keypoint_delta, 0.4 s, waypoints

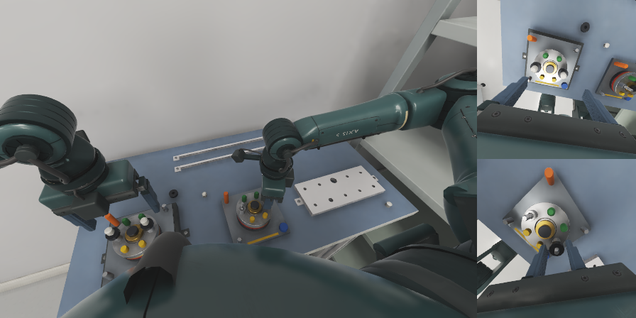R 78 443 261, -1 100 0, 13 0 99, 36. L -222 341 165, 0 100 0, 95 -1 31, 107. Base. Camera 531, 0 74 67, 100 0 0

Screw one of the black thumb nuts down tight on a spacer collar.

R500500500504500536496500465 L500500500 B500500500
